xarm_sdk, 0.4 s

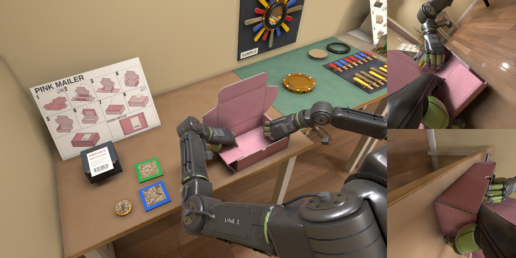R 541 -97 21, 76 -9 -64, -7 97 -21, 4, tips 15 36 124, 19 56 126, 3 54 125, -13 51 121, -27 51 109. L 526 122 30, 11 -15 -98, 11 98 -13, 35, tips 17 -11 124, 21 -69 124, 4 -52 124, -12 -77 121, -28 -82 109. Base. Camera -31 450 786, 67 -25 -70, -42 -90 -8
right.set_servo_cartesian([541.3, -97.2, 20.6, -161.5, 47.5, -162.3])
right.set_gripper_position(34)
right.move_thumb(14.9, 36.3, 124.3)
right.move_index(19.4, 56.1, 125.6)
right.move_middle(3.5, 54.1, 124.7)
right.move_ring(-12.6, 51.0, 121.4)
right.move_little(-27.2, 51.3, 109.3)
left.set_servo_cartesian([525.9, 121.8, 29.9, -172.2, 7.4, 174.8])
left.set_gripper_position(307)
left.move_thumb(17.0, -10.9, 124.4)
left.move_index(21.0, -69.1, 124.0)
left.move_middle(4.2, -51.9, 123.6)
left.move_ring(-12.1, -77.0, 121.5)
left.move_little(-27.5, -81.9, 109.5)
base.move(0.0, 0.0, 0.0)

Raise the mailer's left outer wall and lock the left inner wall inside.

right.set_servo_cartesian([539.6, -100.9, 8.3, -160.0, 49.0, -160.6])
right.set_gripper_position(0)
right.move_thumb(18.2, 63.4, 112.6)
right.move_index(19.6, 41.3, 119.6)
right.move_middle(4.5, 47.7, 121.6)
right.move_ring(-12.1, 48.3, 120.1)
right.move_little(-27.2, 51.7, 109.3)
left.set_servo_cartesian([526.0, 124.5, 27.7, -166.9, 7.0, 174.7])
left.set_gripper_position(74)
left.move_thumb(17.1, -47.7, 116.8)
left.move_index(19.9, -49.5, 118.4)
left.move_middle(4.9, -41.4, 118.1)
left.move_ring(-12.1, -69.5, 120.5)
left.move_little(-27.5, -80.1, 109.5)
base.move(0.0, 0.1, 0.0)
